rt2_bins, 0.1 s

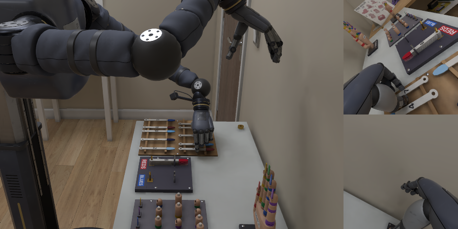R 608 -50 425, 0 0 -100, 100 0 0, 96, tips 15 -12 123, 21 106 124, 4 106 125, -13 107 122, -28 104 102. L 479 134 18, 1 -9 -100, -5 99 -9, 2, tips 15 -35 125, 16 -60 126, 7 -44 74, -10 -40 66, -21 -39 60. Camera 449 -951 699, -5 89 -45, 100 6 0

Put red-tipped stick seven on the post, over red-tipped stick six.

0 128 128 128 128 128 128 0 128 128 128 128 128 128 128 128 128 128 128 128 128 128 128 128 128 132 128 128 128 255 128 128 128 128 128 128 128 129 127 128 128 128 128 128 128
